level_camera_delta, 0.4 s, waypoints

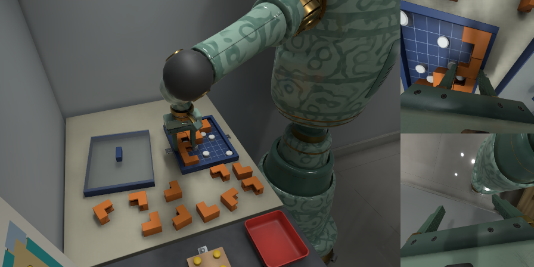R 479 715 1129, 18 96 -19, -65 -3 -76, 110. L -54 624 702, 0 100 0, -94 1 -33, 47. Base. Camera 1410, 0 64 77, 100 0 0

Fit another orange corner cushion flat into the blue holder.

R500500500 L500493500500500500513 B500500500
